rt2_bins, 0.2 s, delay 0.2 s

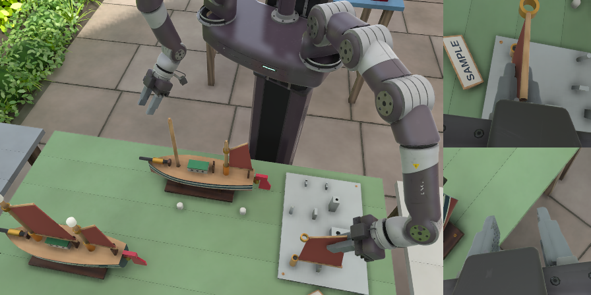R 359 -277 173, 59 -18 -79, -29 -96 0, 47. L 451 464 177, 27 -58 -76, -91 -42 0, 7. Base. Camera 897 430 1028, -50 -36 -79, -58 81 0

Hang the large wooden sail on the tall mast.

0 128 128 128 128 128 128 128 128 123 151 128 128 128 255 128 128 128
